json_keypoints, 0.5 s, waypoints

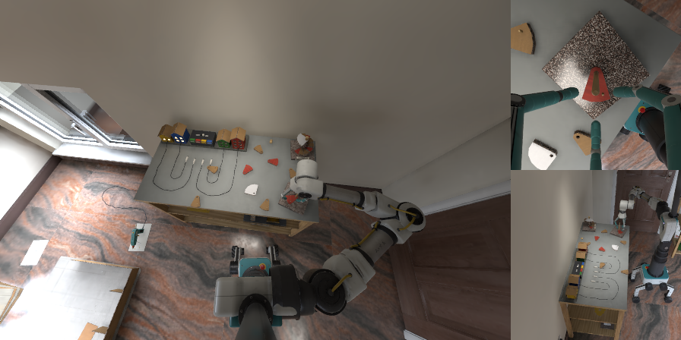R 440 -206 90, 0 1 -100, -98 18 0, 57, tips 0 -35 199, 31 18 199, -30 17 199. Base. Camera 143 -10 965, 46 0 -89, -2 -100 0
{"arm": {"points": [439.7, -208.0, 209.6, 478.1, -213.2, 89.6, 401.9, -199.3, 89.6], "thumb": [0.0, -35.2, 199.3], "index": [31.0, 17.5, 199.5], "middle": [-30.0, 17.3, 199.4]}, "base": [0.0, 0.0, 0.000]}

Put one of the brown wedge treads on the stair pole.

{"arm": {"points": [421.3, -131.9, 261.0, 459.1, -123.8, 141.0, 383.1, -137.9, 141.0], "thumb": [0.0, -35.1, 199.5], "index": [30.2, 17.4, 199.4], "middle": [-29.9, 17.3, 199.5]}}
